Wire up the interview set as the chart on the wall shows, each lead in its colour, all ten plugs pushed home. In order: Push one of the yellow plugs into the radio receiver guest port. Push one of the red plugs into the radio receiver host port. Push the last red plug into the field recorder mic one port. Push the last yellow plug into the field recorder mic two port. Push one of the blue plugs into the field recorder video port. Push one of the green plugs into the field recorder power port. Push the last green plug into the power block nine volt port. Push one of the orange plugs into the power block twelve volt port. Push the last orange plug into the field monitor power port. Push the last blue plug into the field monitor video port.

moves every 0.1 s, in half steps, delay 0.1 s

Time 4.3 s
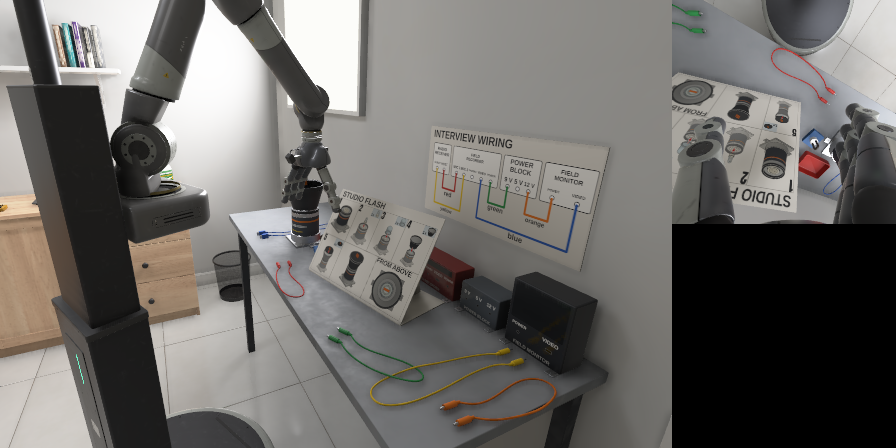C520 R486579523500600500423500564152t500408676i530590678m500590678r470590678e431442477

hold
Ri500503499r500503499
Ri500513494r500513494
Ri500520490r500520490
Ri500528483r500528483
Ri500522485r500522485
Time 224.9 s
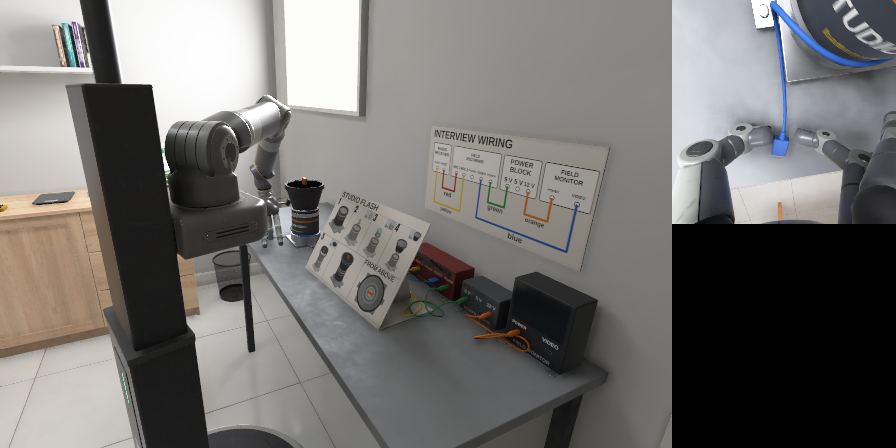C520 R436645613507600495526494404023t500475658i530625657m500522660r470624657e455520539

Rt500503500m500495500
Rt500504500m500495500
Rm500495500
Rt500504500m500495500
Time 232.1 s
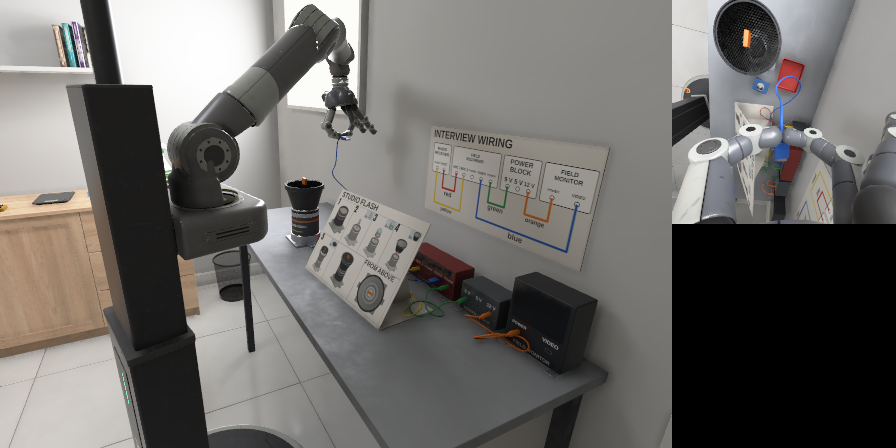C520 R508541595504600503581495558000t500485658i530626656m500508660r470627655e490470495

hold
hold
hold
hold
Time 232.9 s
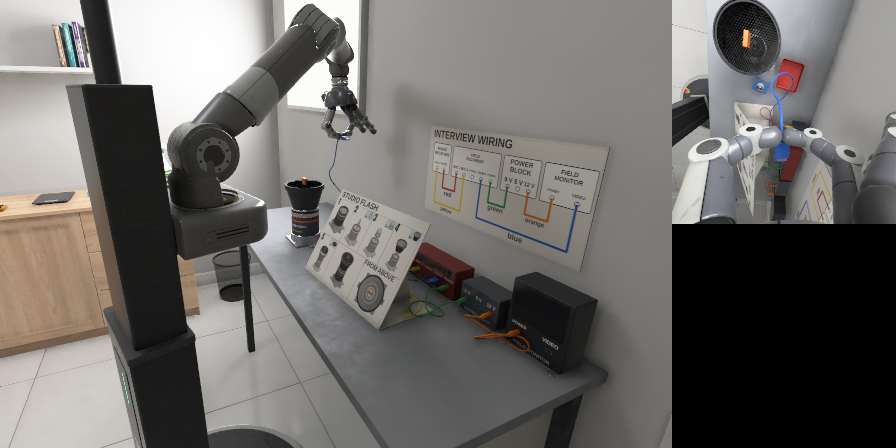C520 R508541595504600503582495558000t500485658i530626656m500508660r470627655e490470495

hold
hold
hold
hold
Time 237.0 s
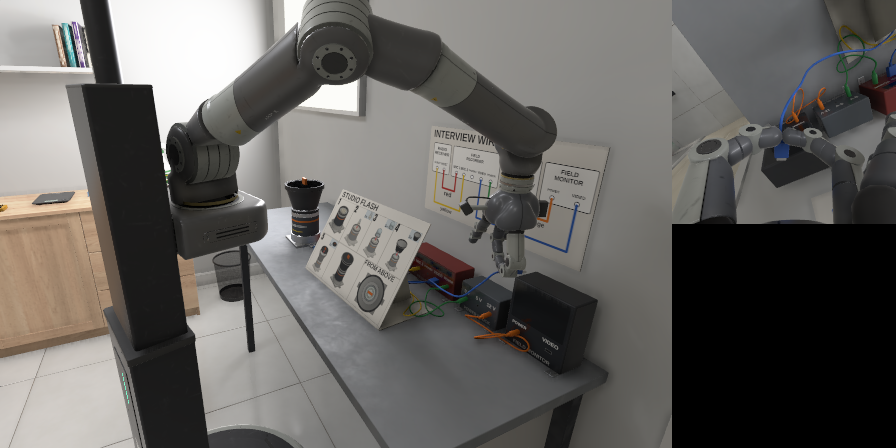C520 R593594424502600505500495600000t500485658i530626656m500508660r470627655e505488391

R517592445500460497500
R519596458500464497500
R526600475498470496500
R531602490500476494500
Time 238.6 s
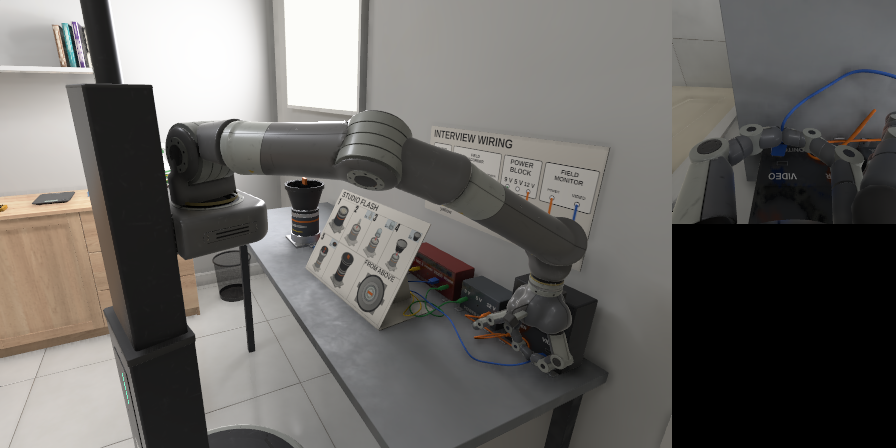C520 R609636416506600507455497589000t500486658i530626656m500506659r470627655e518523394

R500502506501490496500
R502500504501490496500
R503500503501492496500
R503500503501492496500
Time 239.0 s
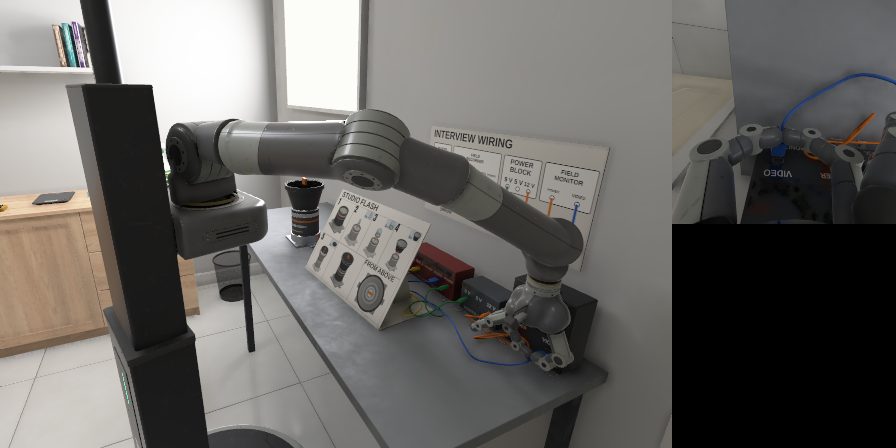C520 R610636417509599508449497586000t500486658i530626656m500506659r470627655e517523392

R503500503
R504500504
R507500504
R509500505
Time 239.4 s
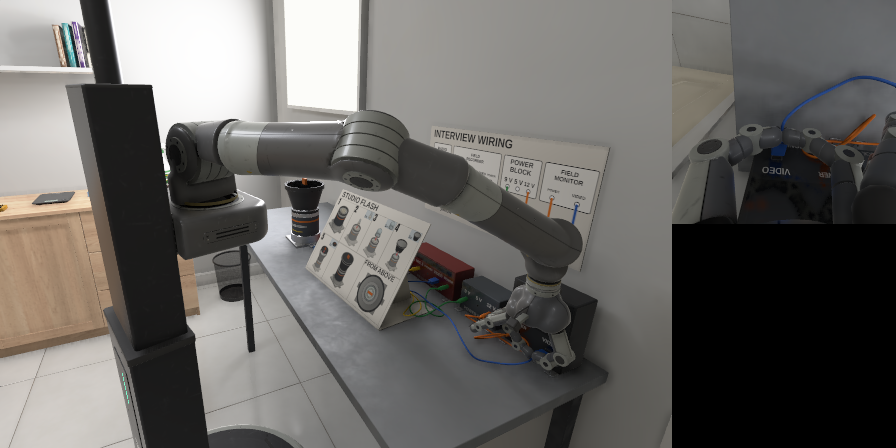C520 R610636417510599509446498584000t500486658i530626656m500506659r470627655e517524392

R510500507501500499500
R513500506
R513498506
R510498507
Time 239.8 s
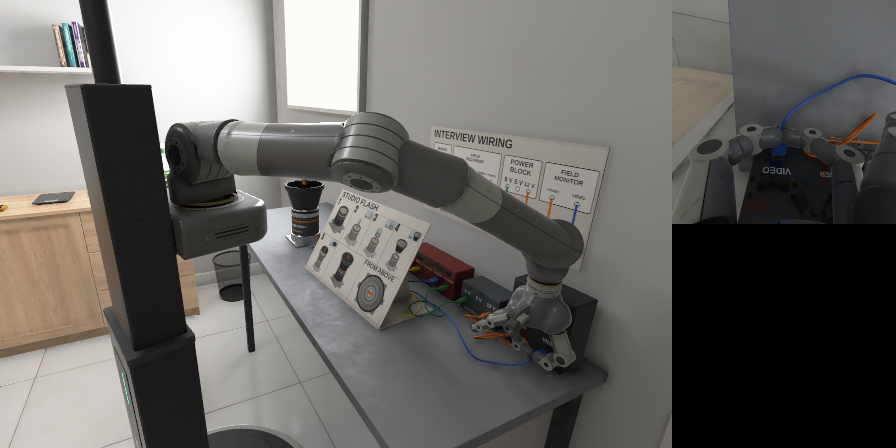C520 R611637417510599510447497585000t500486658i530626656m500507659r470627655e518524393

hold
hold
R504498504
R501498501
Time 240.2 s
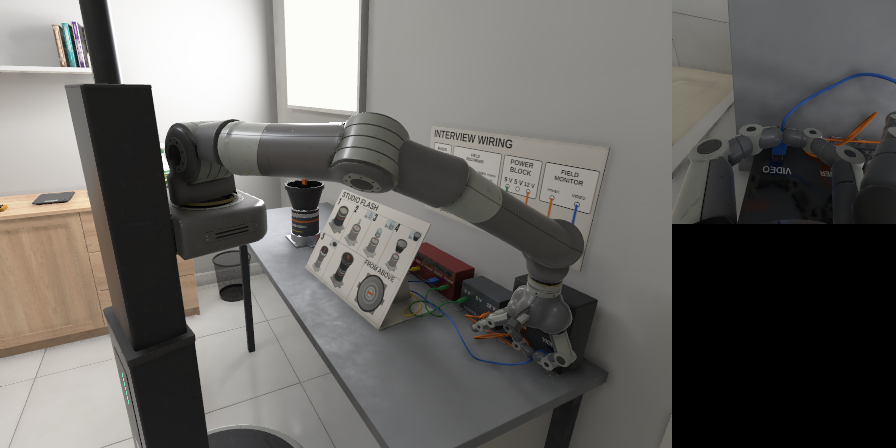C520 R611636417510599510447497585000t500486658i530626656m500507659r470627655e518524392

R497500500
R493500499
R493500496
R494500495
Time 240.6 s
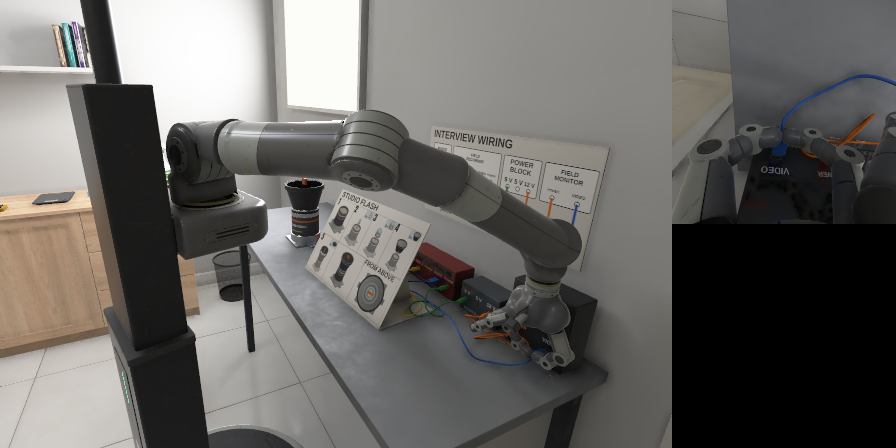C520 R610636417510599510446497584000t500485658i530626656m500507660r470627655e517523391

hold
hold
R500498500
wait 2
R500500503
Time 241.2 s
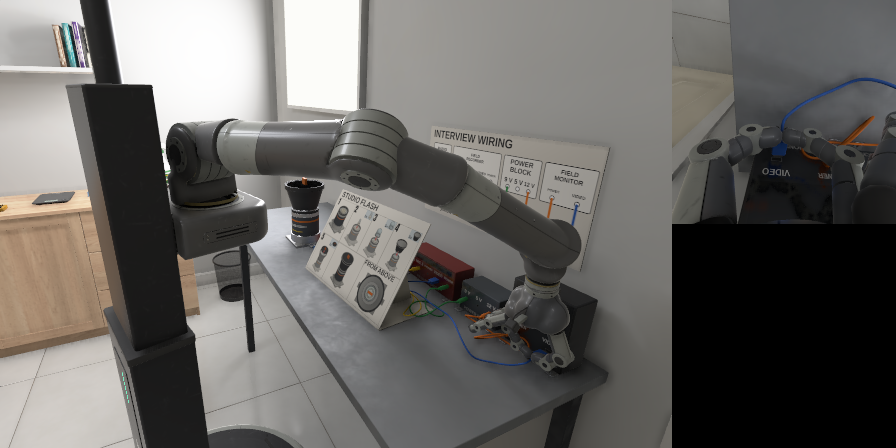C520 R610636416510599510446497584000t500485658i530626656m500507660r470627655e517523391

R500500503500502500500
R501500501501506501500
R503500503501506501500
R504500504
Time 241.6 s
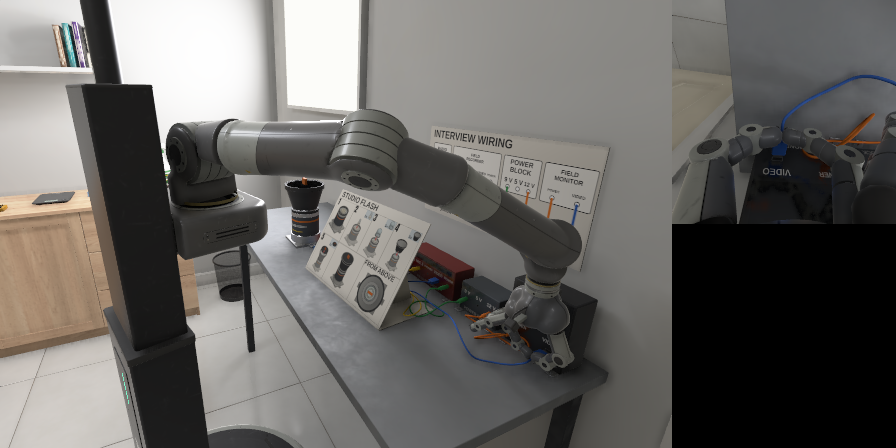C520 R610636417510599510449496586000t500485658i530626656m500507660r470627655e517523392

R504500504
R506500503
R506500503
R507498504
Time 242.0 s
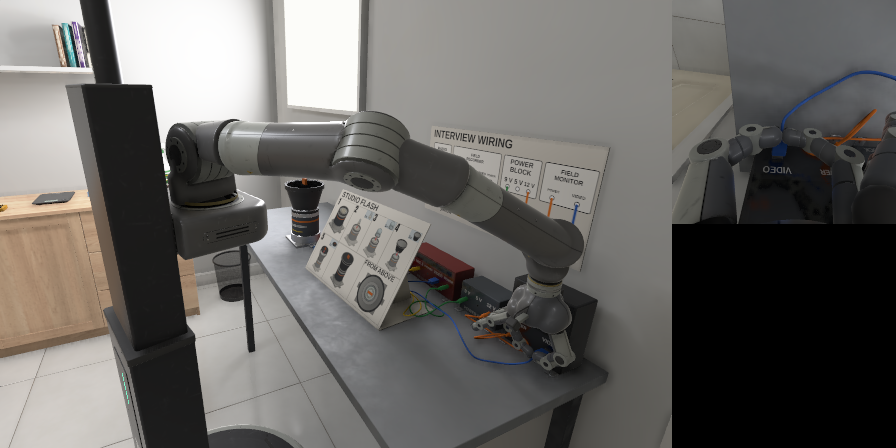C520 R611636417510599510449496586000t500486658i530626656m500507660r470627655e518524393

R507498504
hold
hold
R507500507
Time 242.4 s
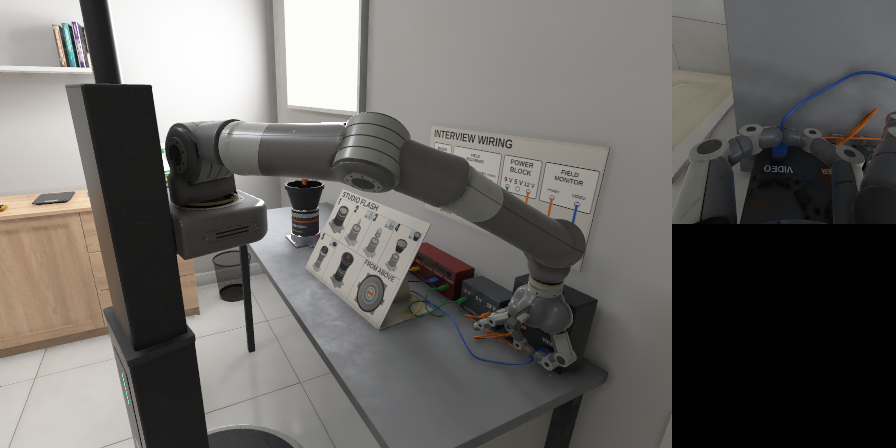C520 R611636417510599510449496586000t500485658i530626656m500507660r470627655e518524393

R512500508
R513498509
R513498509
R515498511
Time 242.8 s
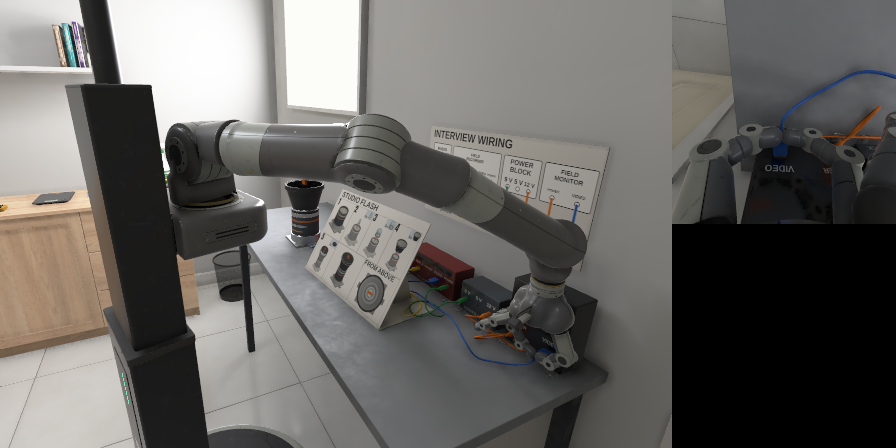C520 R612637417510599510450496586000t500485658i530626656m500507660r470627655e519525394

R515498513
R516498515
R513498512
hold
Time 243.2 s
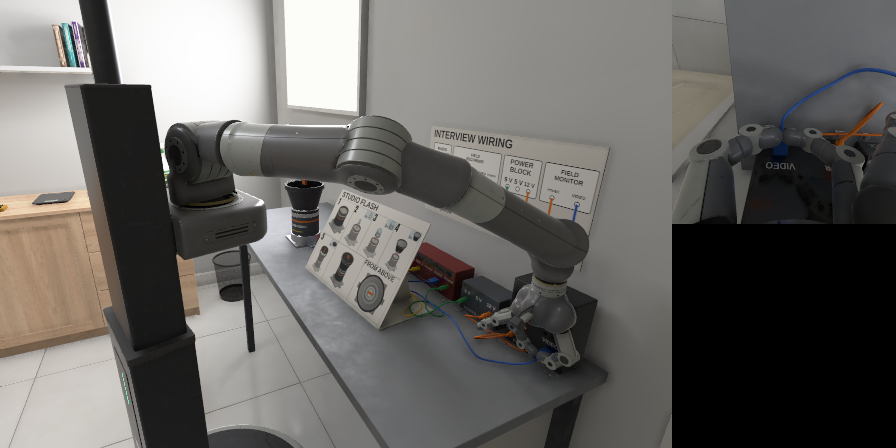C520 R613636418510599510450496587000t500485658i530626656m500507660r470627655e519526395

hold
R506498508t500494500i500499501m500512500r500498502
R500498506t500489500m500518500
Rt500487500m500519500
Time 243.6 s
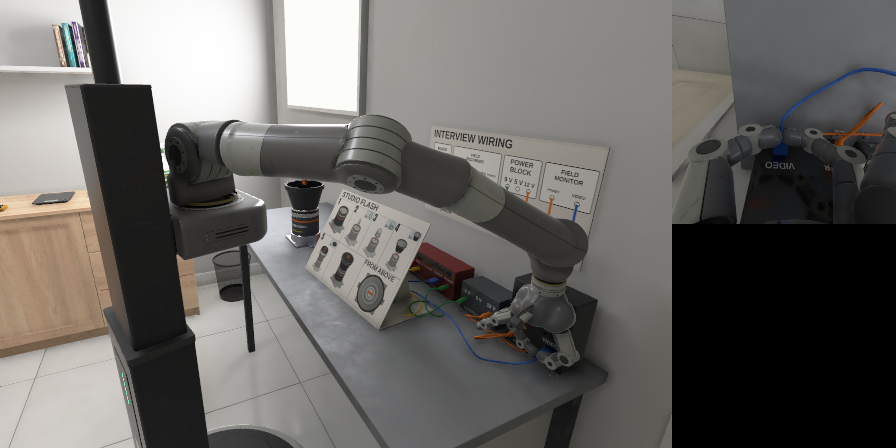C520 R613637418510599510450496586010t500482657i530626656m500516659r470625656e519525395

R503498503t500488501i500499501m500507500
R503500500t500492501
R501500499500500500500m500497501
R499500499501502499500t500501501
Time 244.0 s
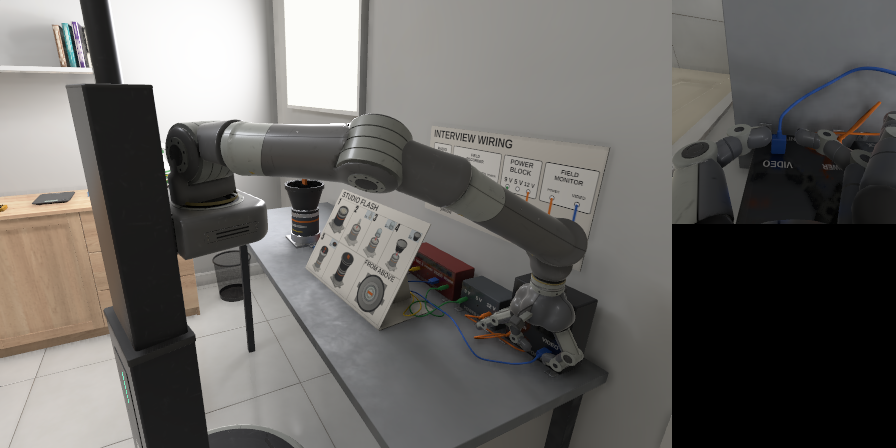C520 R613636419510599510450496586028t500471658i530625657m500523660r470625657e519525395

R497500497501504499500t500504500
R497500497501506499500t500505500
R499502499501506496500
R499502499501506496500e489500485
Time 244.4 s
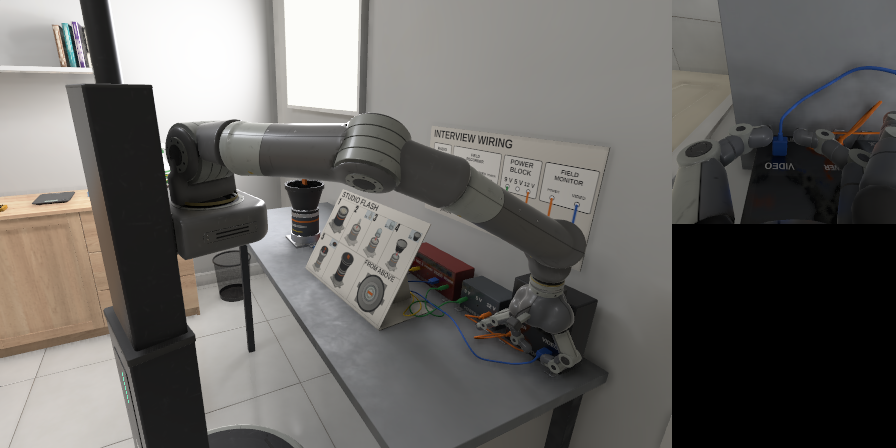C520 R613637418512599511453496588023t500475658i530625657m500522660r470625657e518524393

R496500499500504497500
R497500500
hold
R500500503
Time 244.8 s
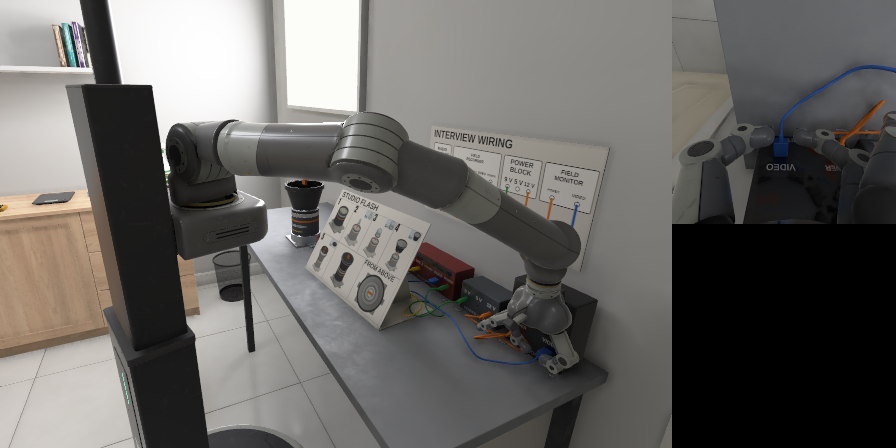C520 R613637418514599510455497589022t500476658i530625657m500522660r470625657e517524392

hold
Rt500503500m500495500
hold
Rt500504500m500495500
Rt500504500m500495500
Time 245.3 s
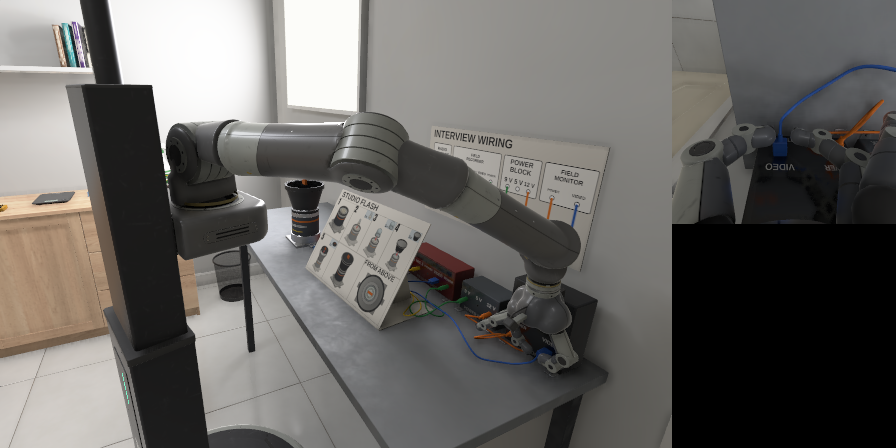C520 R613637418514599510455497589016t500478658i530625657m500517660r470625657e517524392

Rt500504500m500495500
Rt500504500m500495500
Rt500504500m500495500
Rt500504500m500495500
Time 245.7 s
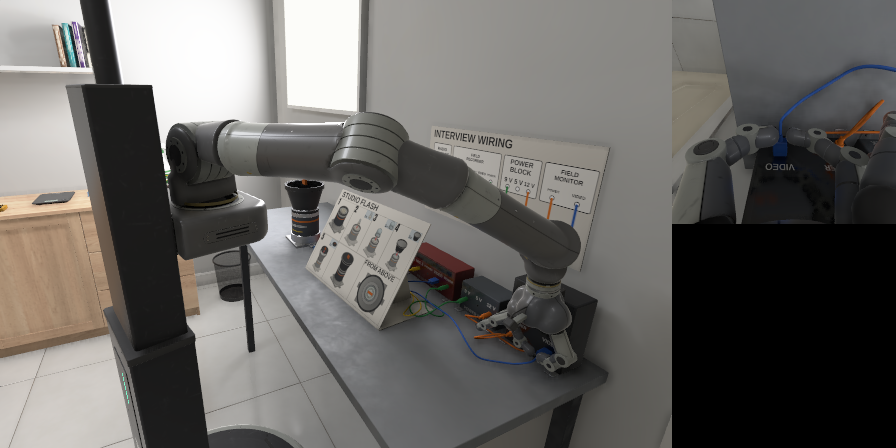C520 R613637418514599510455497589006t500482659i530625657m500512660r470625657e517524392

Rt500505499m500495499
Rt500505499
Rt500500499m500499499
Rt500502498i500497502m500495497r500499501
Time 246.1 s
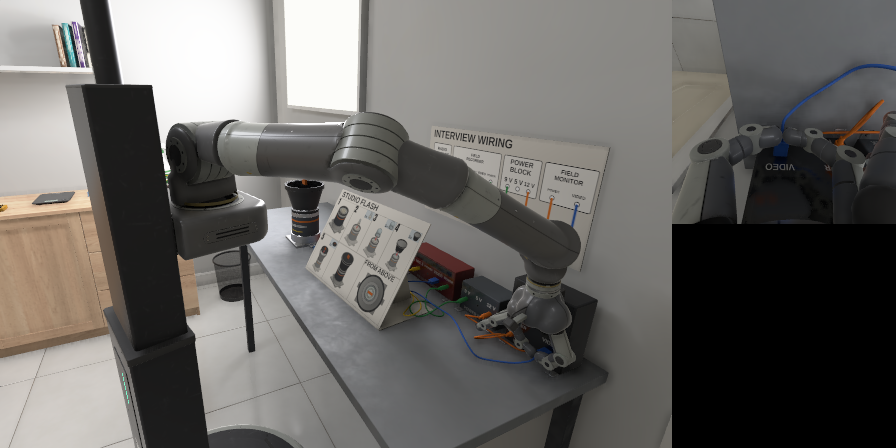C520 R613637418514599510455497589000t500486659i530625657m500509660r470625657e517524392

Rt500503498i500496504m500494497r500497502
Ri500495504r500497503
Ri500496503
Ri500505495r500504496
